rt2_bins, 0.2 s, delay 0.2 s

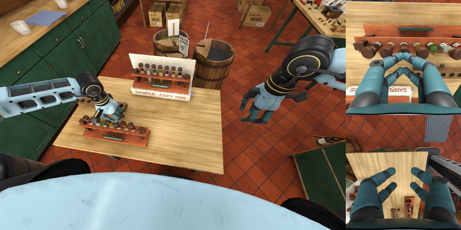R 383 -222 311, 0 0 -100, -100 2 0, 30, tips 19 -23 131, 19 23 131, -19 23 131, -19 -23 131. L 366 334 163, 0 0 -100, 0 100 0, 0, tips 19 5 130, 19 -5 130, -19 -5 131, -19 5 131. Base. Head 9 59. Camera 117 9 688, 50 8 -86, 16 -99 0

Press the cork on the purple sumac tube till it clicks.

0 129 129 128 128 128 128 187 128 128 128 128 128 128 128 128 128 128 128 128 134 132 142 128 129 138 229 128 147 134 128 104 138 128 103 138 128 153 138 128 128 128 128 128
